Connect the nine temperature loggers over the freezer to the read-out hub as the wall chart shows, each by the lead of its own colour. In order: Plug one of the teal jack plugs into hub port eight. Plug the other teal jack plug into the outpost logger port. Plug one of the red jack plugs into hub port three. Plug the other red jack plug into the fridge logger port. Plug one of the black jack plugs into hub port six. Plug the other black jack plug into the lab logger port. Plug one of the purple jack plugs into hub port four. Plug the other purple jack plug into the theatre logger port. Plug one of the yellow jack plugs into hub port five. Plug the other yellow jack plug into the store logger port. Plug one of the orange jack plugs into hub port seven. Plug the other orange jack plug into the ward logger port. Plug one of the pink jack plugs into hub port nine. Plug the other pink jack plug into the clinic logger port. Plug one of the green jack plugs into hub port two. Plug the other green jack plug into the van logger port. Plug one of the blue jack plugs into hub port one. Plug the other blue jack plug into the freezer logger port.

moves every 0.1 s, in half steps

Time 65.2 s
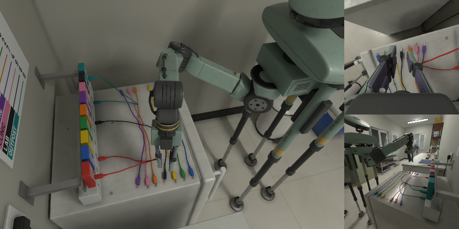C551 R502665333500597475400501502022e511641432

R501580474e490532498
R500588488e490542508
R500592498e493546517
R500582510e497544526
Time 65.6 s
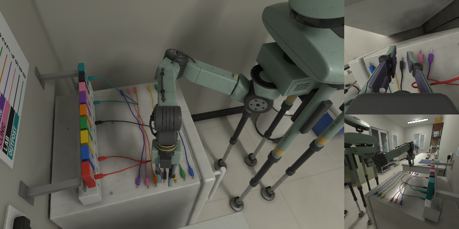C551 R502684329500597475400500502022e509649432

R502570523e502540535
R501546537e508530546
R501530549e513522551
R501520551e515516550
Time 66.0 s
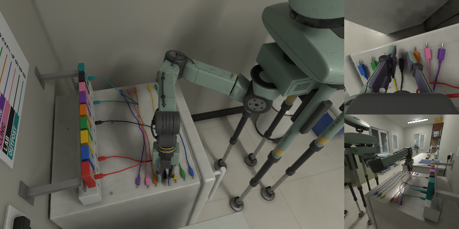C551 R502695337500597474400500503022e510656440

R500514545
R500508531
R501504516500500500478
R501502506
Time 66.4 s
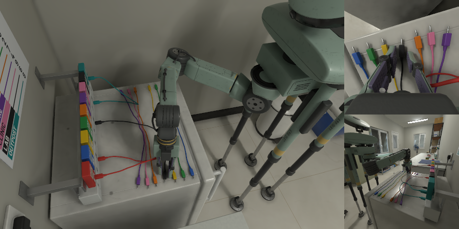C551 R502697344499597474400500503022e513658447

hold
hold
hold
hold
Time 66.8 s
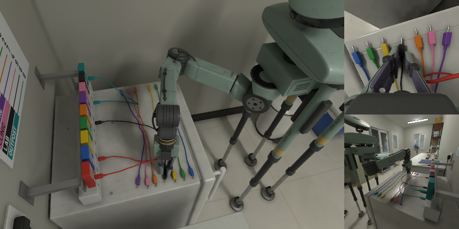C551 R502697344499597474400500503011e513658448

hold
hold
R499492504
R498482510500502500500
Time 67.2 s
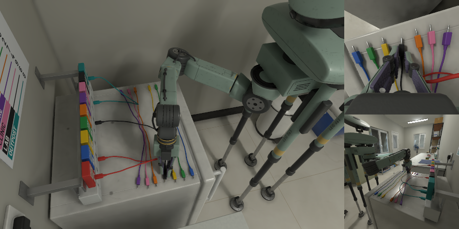C551 R502697344499597474400500503011e513658448

R495468528500510500500
R491456549500520500500
R488450575500530500500e537474562
R486446599500538500500e552472579
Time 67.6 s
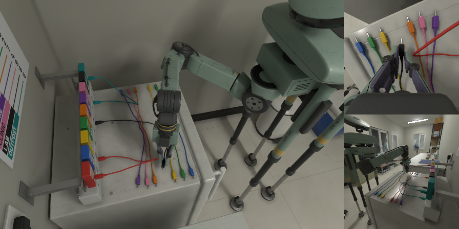C551 R501688354495596474401500516011e518654456

R483448615500544498500e565470585
R482452617500548498500
R479454622502552498500
R479456622502552498500e573482567
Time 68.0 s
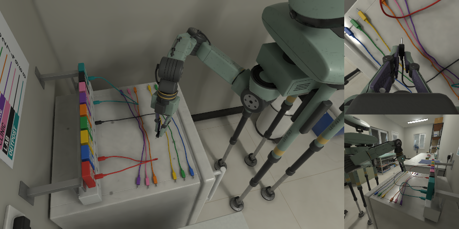C551 R497677379487596477413500549011e533649474

R475464623502552500500e578480561
R469470622502554500500e575486555
R465476624500558500500e569488543
R459480621500558498500e561486534
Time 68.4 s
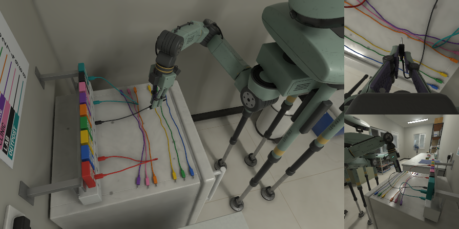C551 R491671406479596484440500580011e549646486

R453482611502554498500e545484521
R442482595502546500500e523482506
R422482571502536502500e494480491
R404484545502522500500e464482475
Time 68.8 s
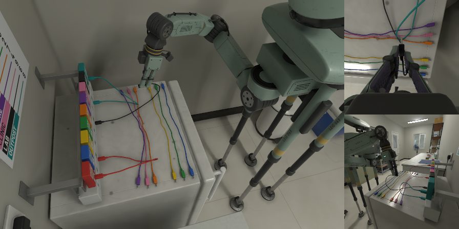C551 R478666427476597492471501596011e554643488

R385492515502512500500e435484455
R377500493e423488443
R377506481e420494436
R388510477e427500435
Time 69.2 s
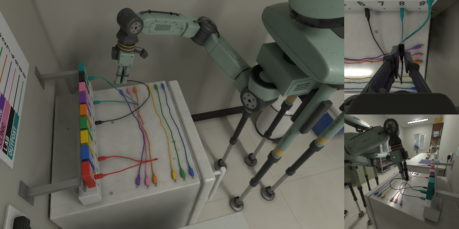C551 R453666428477597493476501597011e538640476

R411512477e443502445
R433512479
R456508486
R474506489
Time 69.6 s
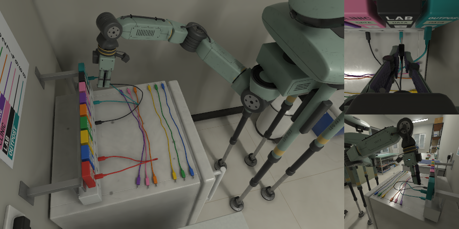C551 R438668424476597494476500597011e528641466

hold
R496500497
hold
hold
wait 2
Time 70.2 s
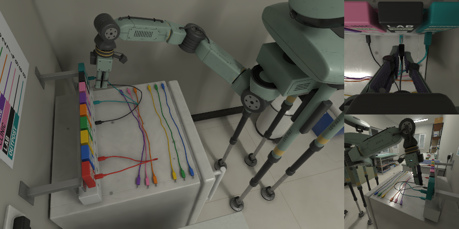C551 R437668424475597494476500597011e527641465

R493500497
R483500495
R479502494
R481502494500500502500
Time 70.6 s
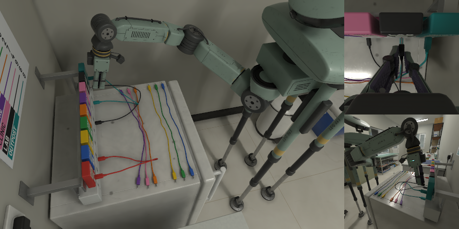C551 R434668423476597494475500597011e525641462

R481502494499500504500
R479502494
R483502495
R483504495
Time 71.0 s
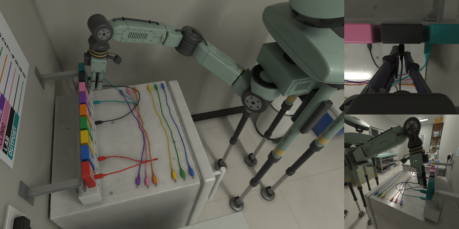C551 R431668422475597493475500597011e524641460

R485504495499500506500
R491504496499500504500
R496502499500500502500
R502500502500500500500
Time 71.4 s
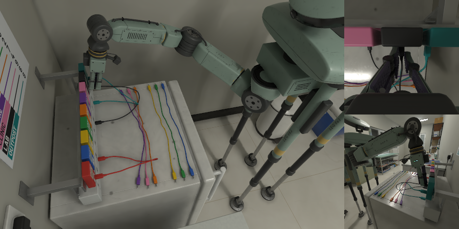C551 R431668422475597493475500597011e523642460

hold
hold
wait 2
R502500502
R504500503
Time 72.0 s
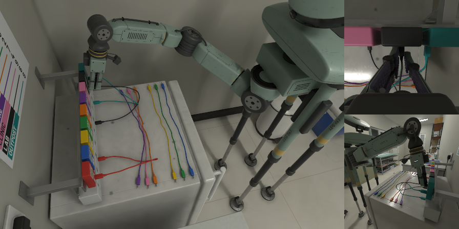C551 R431668422474596493475500597011e524642460

hold
hold
R498500500
R494500497500502502500e502494498
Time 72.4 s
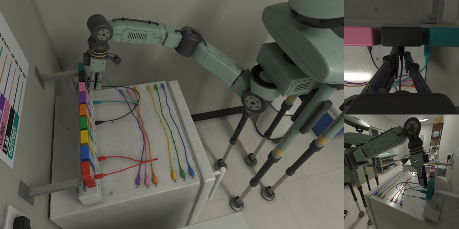C551 R431668422475596493475500597011e524642460

R494502497
R494502499
R496500501500500500500
R500500502500500498500
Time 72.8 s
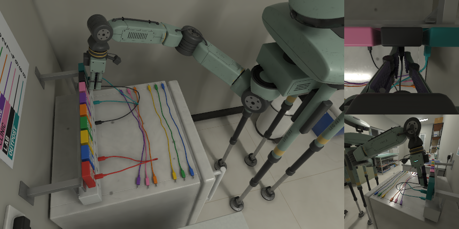C551 R431668422475597493475501597011e524641460

R500500502
hold
hold
R500500502502500500511
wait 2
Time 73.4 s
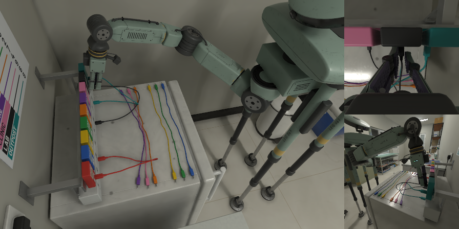C551 R431668422475597494475500597015e524641460

hold
hold
hold
R502494500
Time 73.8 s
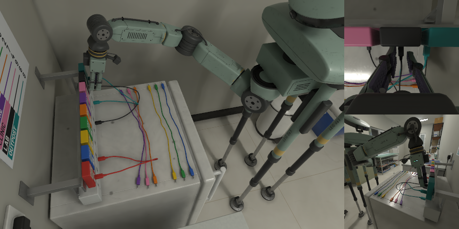C551 R431668422475597494475500597022e524641460

R504486501
R513476494500496500500
R524466482500492500500
R536464462500482500500
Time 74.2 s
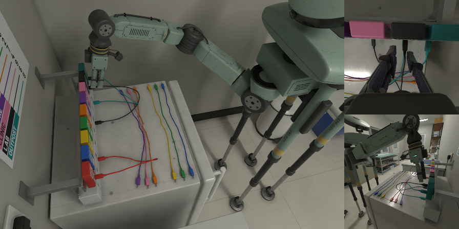C551 R434662420475597493471500596022e525639460

R546470437500472500500e506486501
R553482414500462500500e502492498
R556492397500456498500e496500491
R560500387498452498500e485506483
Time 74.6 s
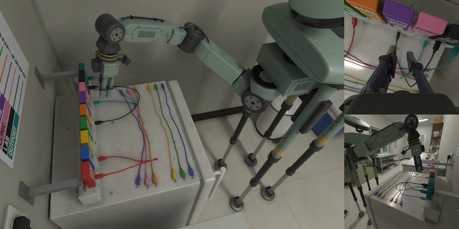C551 R446659400478597486445499583022e525637459

R560502385498450498500e482506476
R560500385500450498500e478506467
R560500383500448500500e473506460
R559500383498448500500e472506454
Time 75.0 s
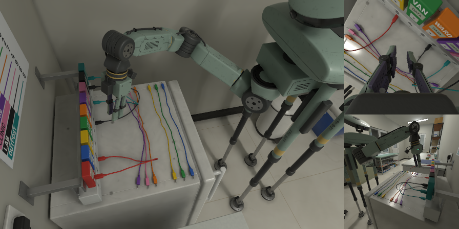C551 R459659376485597479418499557022e521638453

R560500383498450498500e471504446
R560500385500452498500e471504438
R558500385500450500500e472504434
R555502392498454500500e474504432
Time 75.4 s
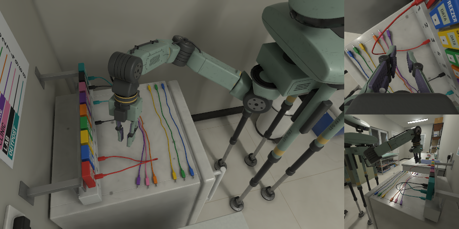C551 R471659351494597475403499523022e514639440

R548502407498460500500e481504439
R538500426498468500500e486502446
R523500451500478500500e491500462
R513500474500488500500
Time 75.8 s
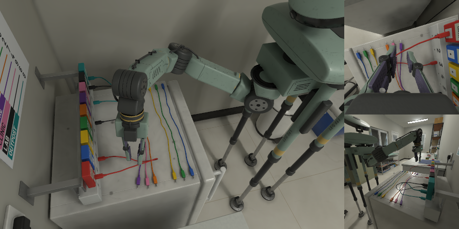C551 R479659337499597475400500503022e511639428

hold
hold
R500500500
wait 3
R498500500
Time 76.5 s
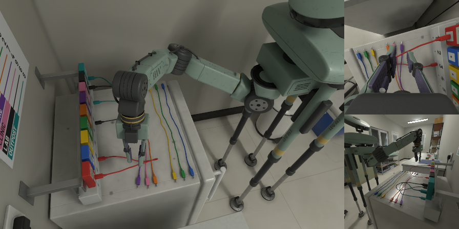C551 R479659336499597474400500502022e511639427

hold
hold
hold
R501506486
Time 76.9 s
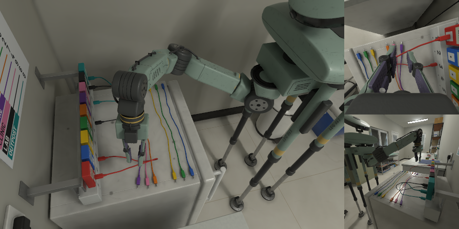C551 R479659336499597474400500502022e511639427

R500514469
R500530455
R499546451500498500500
R499566459e490528480
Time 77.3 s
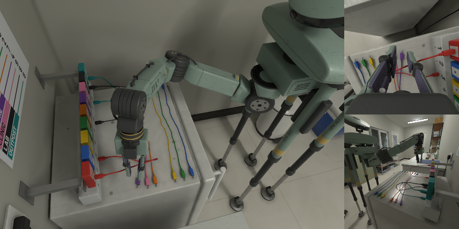C551 R479667326500597475400500501022e509642421

R501582472e491536496
R500590488e490544510
R500592498e491548517
R498584510e495546528
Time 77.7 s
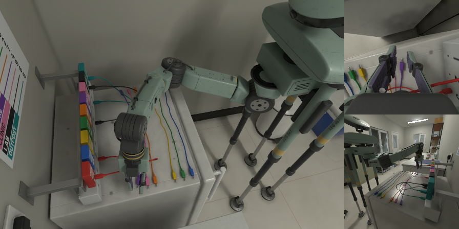C551 R479686324500597475400500501022e507650422

R500568522e500536535
R501550537
R501530549
R499518551
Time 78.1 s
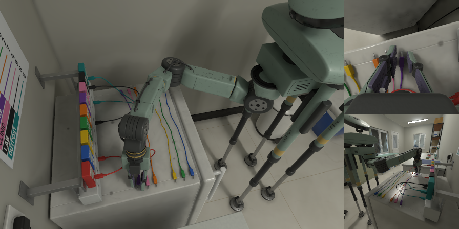C551 R479696333499597474400500501022e507657430

R500512545
R500508531
R501506516500500500478
hold
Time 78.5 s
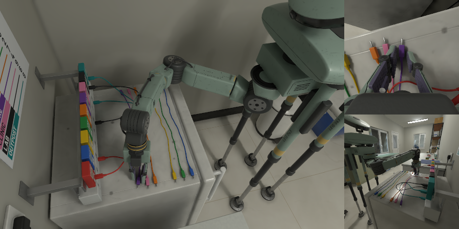C551 R479698338499597474400499501019e509660437

hold
hold
R500500500
hold
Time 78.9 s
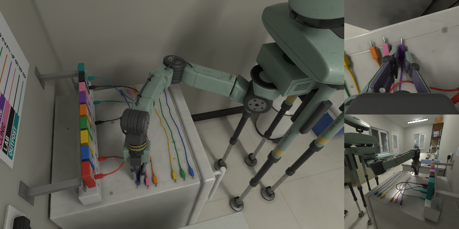C551 R479698338499597474400500501011e509660437

hold
hold
R504492501
R511480504500504500500e504484509
R531468510500514500500e509472518
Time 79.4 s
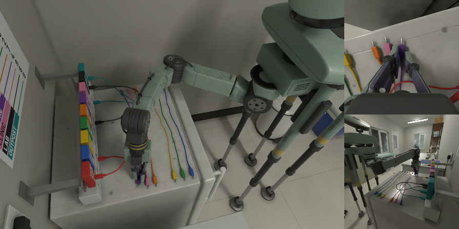C551 R480696339499597474400500502011e509658438

R549460519500526498500e513466527
R563454532500542498500
R569450545500556498500
R560450560500564500500
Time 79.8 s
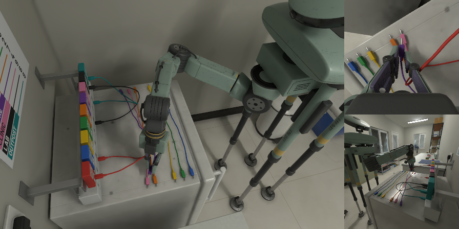C551 R492686345491597475405500531011e514650446

R542448569500570498500e544440557
R514444576500572498500
R487440581500572498500
R460436584500572498500
